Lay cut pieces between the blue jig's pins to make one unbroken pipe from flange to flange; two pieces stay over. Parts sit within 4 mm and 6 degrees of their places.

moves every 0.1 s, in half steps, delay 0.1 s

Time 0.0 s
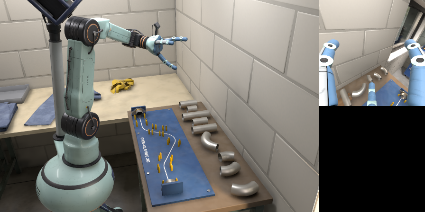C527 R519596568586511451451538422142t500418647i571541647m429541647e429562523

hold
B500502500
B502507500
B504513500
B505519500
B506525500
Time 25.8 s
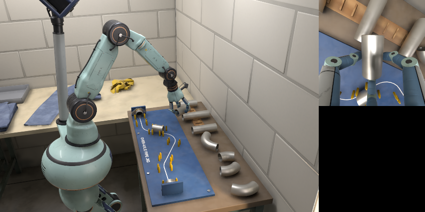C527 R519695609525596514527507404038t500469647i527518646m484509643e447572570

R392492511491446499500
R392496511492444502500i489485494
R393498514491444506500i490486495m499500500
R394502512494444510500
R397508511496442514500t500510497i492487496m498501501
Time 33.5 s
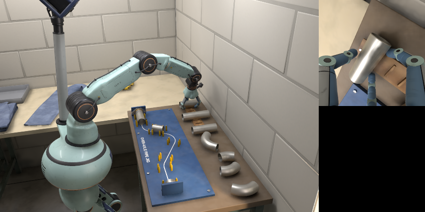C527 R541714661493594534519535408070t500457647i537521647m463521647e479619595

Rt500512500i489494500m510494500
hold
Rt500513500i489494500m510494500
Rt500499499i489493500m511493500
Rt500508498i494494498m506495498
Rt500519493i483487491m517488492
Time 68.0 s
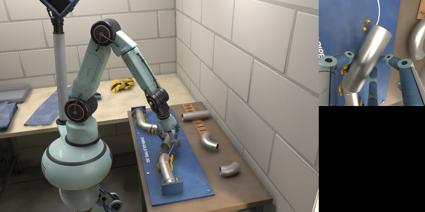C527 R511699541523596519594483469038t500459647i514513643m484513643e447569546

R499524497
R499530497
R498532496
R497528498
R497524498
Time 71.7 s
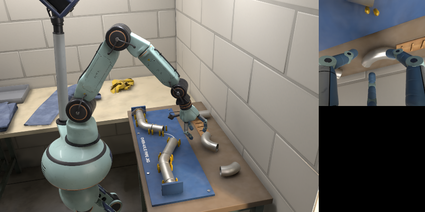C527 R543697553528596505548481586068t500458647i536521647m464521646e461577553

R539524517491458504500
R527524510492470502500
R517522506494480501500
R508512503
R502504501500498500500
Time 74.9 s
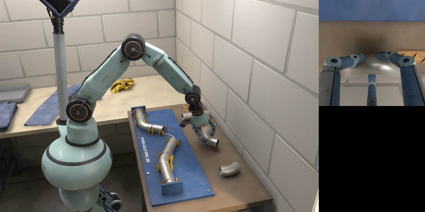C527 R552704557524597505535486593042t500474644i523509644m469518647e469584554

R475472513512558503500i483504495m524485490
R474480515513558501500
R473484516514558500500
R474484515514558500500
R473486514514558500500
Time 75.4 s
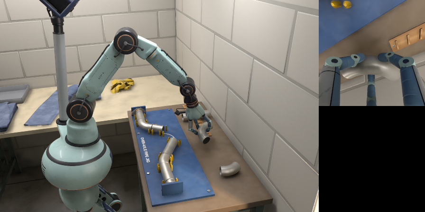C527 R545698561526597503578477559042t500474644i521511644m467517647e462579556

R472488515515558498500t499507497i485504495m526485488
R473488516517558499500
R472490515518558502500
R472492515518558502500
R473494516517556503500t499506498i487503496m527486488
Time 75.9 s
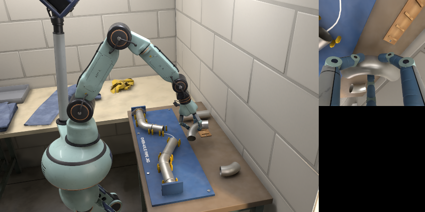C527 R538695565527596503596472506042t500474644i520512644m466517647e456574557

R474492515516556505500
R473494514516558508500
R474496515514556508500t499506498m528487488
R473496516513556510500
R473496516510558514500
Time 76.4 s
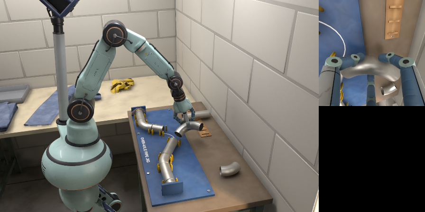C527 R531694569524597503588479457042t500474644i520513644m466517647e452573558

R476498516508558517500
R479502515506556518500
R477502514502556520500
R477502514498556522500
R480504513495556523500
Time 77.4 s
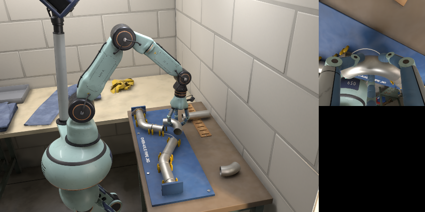C527 R518697576484598490506491401042t500475644i521513645m467518647e463581565

R498514503494518510500
R499508502497508505500
hold
hold
hold
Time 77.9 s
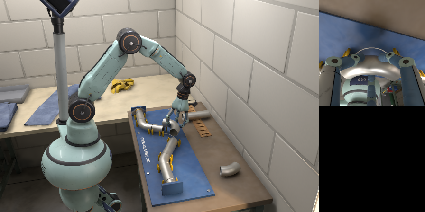C527 R517699577476596488496487401042t500475644i521513645m467518647e466583566

R503500499503494502500
R504502500504490505500
R503512499t499505499m529487488
R500522500
R498530499
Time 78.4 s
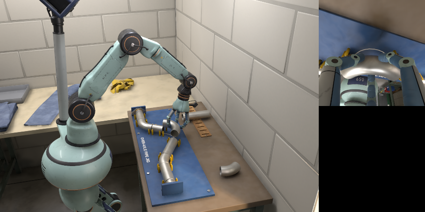C527 R518702577475596489500489401042t500475645i521513645m467518647e468585567

R497532498t499505498m528487487
R497528498t499505498
R496524500t499505498
R497518501t499505498
R500514500t499505498m528487488
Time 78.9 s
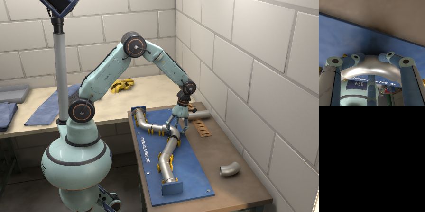C527 R517710577475596489500488401042t500475645i521513645m467518646e471588568

R501510498t499505498i486502496
R501506498
hold
R502500501
hold
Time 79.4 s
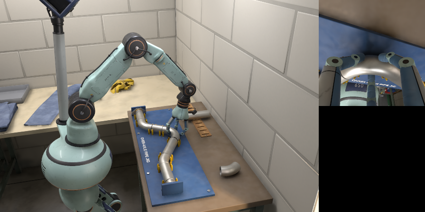C527 R517711576475596489500489401042t500475645i521513645m467518646e472589568

hold
R500500500t499504498i490501496m522490492
Rt500501499i496501499m508497498
Rt500499500i501501500m499500500
Rt500497500i503502500m498501500
Rt500495500i505503500m496502500
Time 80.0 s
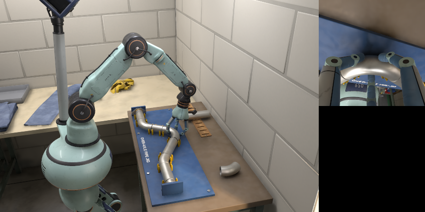C527 R517711576475596489500489401046t500473644i522513645m464519647e472589568

Rt500488502i512507501m495504500
Rt500489502
Rm500501500
R500498500m504498500
R504486500m505498500
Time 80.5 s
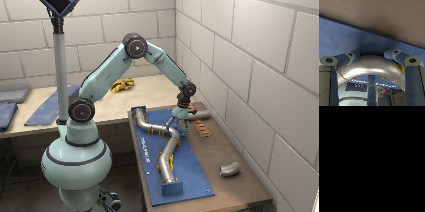C527 R517711576475596489500489401065t500461646i533520646m462521647e472589568

R508472503
R507456504501500498500
R505444503503500495500
R489428498504500486500
R472418492505500480500
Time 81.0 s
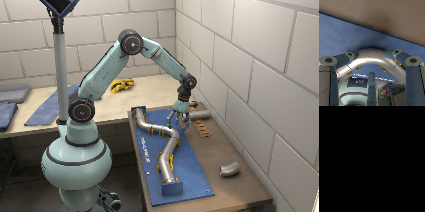C527 R518698577480598491500490400063t500461646i534520646m465520647e463581565

R462416489509500475500
R461418487510498473500
R464428490508498476500
R472440492507500481500
R482460496506500487500
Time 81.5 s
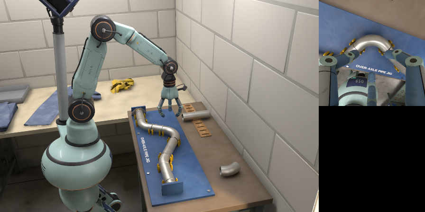C527 R509677574503600498499499400063t500461646i534520646m465520647e436565558

R488476497504500490500
R495490497
R498496499
R500500500500500500500
hold
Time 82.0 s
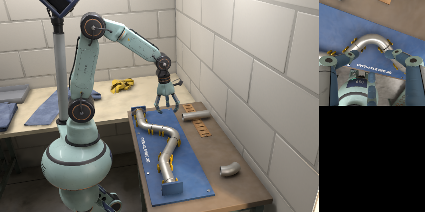C527 R507674574507600500499500400063t500461646i534520646m465520647e431563556

hold
hold
hold
hold
hold
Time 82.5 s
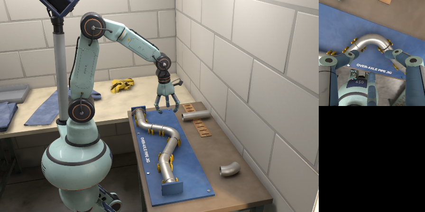C527 R507674574507600500499500400063t500461646i534520646m465520647e431563556

done
